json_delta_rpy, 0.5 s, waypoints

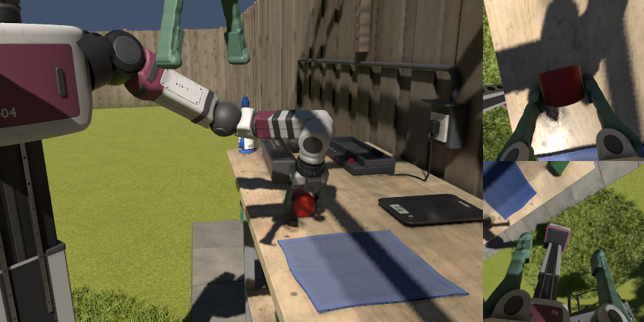R 527 18 409, 0 0 -100, 0 -100 0, 100. L 365 518 33, -31 28 -91, 67 74 0, 64. Camera 857 -333 412, -61 75 -26, 78 62 -3

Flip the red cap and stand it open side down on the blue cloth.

{"right": {"position": {"x": 0.2, "y": 0.1, "z": -0.1}}, "left": {"position": {"x": 8.9, "y": -7.2, "z": 22.8}, "rotation": {"roll": -1.2, "pitch": -1.9, "yaw": 0.5}, "grip": 0.62}}
